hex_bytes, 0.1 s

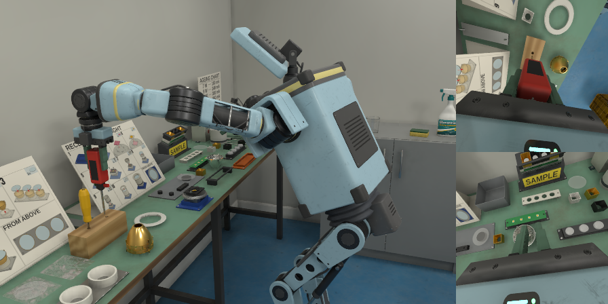R -36 481 1908, -70 64 31, 41 0 91, 16. L -418 399 1210, 1 100 0, 93 -1 -36, 42. Base. Camera 647, -1 29 96, 100 3 0

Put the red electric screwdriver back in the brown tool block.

800800800800800800DA582580483C800800800B65800800800
